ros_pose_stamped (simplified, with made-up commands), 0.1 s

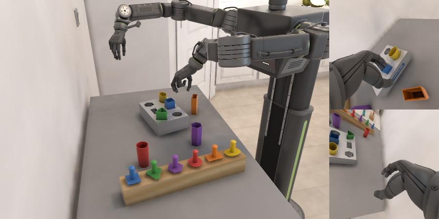R 541 -452 239, 0 0 -100, 70 72 0, 48, tips 13 9 105, 20 70 106, 5 70 105, -8 34 55, -18 33 50. L 371 -164 134, 1 -1 -100, -93 36 -1, 37, tips 13 -15 104, 20 -64 105, 5 -64 105, -9 -34 56, -17 -33 50. Base. Camera 900 760 610, -38 -79 -47, -89 45 -4
right_pose: {position: {x: 0.5415, y: -0.4524, z: 0.2393}, orientation: {x: -0.377, y: -0.926, z: 0.000, w: 0.000}}
right_gripper: {position: 0.0480}
right_thumb: {thumb_x: 0.0127, thumb_y: 0.0090, thumb_z: 0.1045}
right_index: {index_x: 0.0202, index_y: 0.0696, index_z: 0.1057}
right_middle: {middle_x: 0.0055, middle_y: 0.0695, middle_z: 0.1053}
right_ring: {ring_x: -0.0080, ring_y: 0.0342, ring_z: 0.0552}
right_little: {little_x: -0.0183, little_y: 0.0327, little_z: 0.0502}
left_pose: {position: {x: 0.3715, y: -0.1643, z: 0.1337}, orientation: {x: 0.565, y: -0.825, z: 0.006, w: 0.000}}
left_gripper: {position: 0.0371}
left_thumb: {thumb_x: 0.0126, thumb_y: -0.0146, thumb_z: 0.1045}
left_index: {index_x: 0.0198, index_y: -0.0645, index_z: 0.1054}
left_middle: {middle_x: 0.0052, middle_y: -0.0640, middle_z: 0.1052}
left_ring: {ring_x: -0.0087, ring_y: -0.0340, ring_z: 0.0556}
left_little: {little_x: -0.0174, little_y: -0.0329, little_z: 0.0497}
base: {forward: 0.0000, left: 0.0000, turn_left: 0.000}

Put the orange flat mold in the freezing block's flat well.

right_pose: {position: {x: 0.5414, y: -0.4526, z: 0.2388}, orientation: {x: -0.376, y: -0.927, z: 0.001, w: 0.000}}
right_gripper: {position: 0.0483}
right_thumb: {thumb_x: 0.0128, thumb_y: 0.0084, thumb_z: 0.1045}
right_index: {index_x: 0.0202, index_y: 0.0698, index_z: 0.1057}
right_middle: {middle_x: 0.0054, middle_y: 0.0693, middle_z: 0.1053}
right_ring: {ring_x: -0.0080, ring_y: 0.0342, ring_z: 0.0548}
right_little: {little_x: -0.0182, little_y: 0.0327, little_z: 0.0503}
left_pose: {position: {x: 0.3352, y: -0.1641, z: 0.1220}, orientation: {x: 0.479, y: -0.878, z: 0.001, w: 0.003}}
left_gripper: {position: 0.0376}
left_thumb: {thumb_x: 0.0127, thumb_y: -0.0138, thumb_z: 0.1043}
left_index: {index_x: 0.0199, index_y: -0.0644, index_z: 0.1048}
left_middle: {middle_x: 0.0052, middle_y: -0.0633, middle_z: 0.1054}
left_ring: {ring_x: -0.0088, ring_y: -0.0341, ring_z: 0.0555}
left_little: {little_x: -0.0171, little_y: -0.0329, little_z: 0.0495}
base: {forward: -0.0002, left: 0.0002, turn_left: 0.000}
